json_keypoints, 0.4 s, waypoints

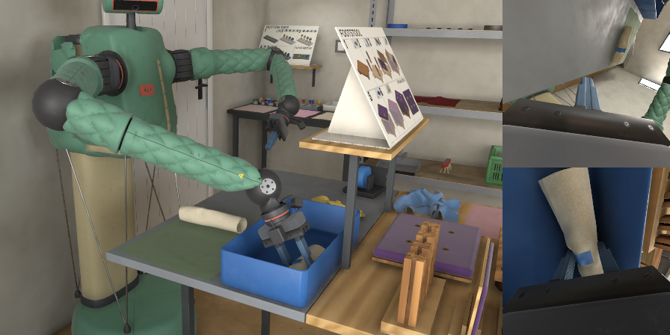R 937 -445 833, 50 0 -86, 86 0 50, 41. L 543 186 940, -3 -77 -64, -2 -64 77, 0. Base. Camera 1310 -1423 1385, -44 85 -28, 88 47 2
{"right": {"points": [876.3, -444.3, 936.8, 910.2, -444.7, 817.6, 963.3, -444.6, 848.5]}, "left": {"points": [546.5, 278.0, 1016.5, 542.5, 179.5, 947.3, 543.0, 192.3, 931.9]}, "base": [0.0, 0.0, 0.000]}

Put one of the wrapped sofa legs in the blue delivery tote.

{"right": {"points": [876.5, -444.6, 941.5, 900.1, -445.0, 816.4, 973.3, -444.9, 858.9]}, "left": {"points": [545.4, 278.4, 1016.1, 542.2, 179.4, 947.5, 542.7, 192.1, 932.0]}, "base": [0.0, -0.4, 0.000]}
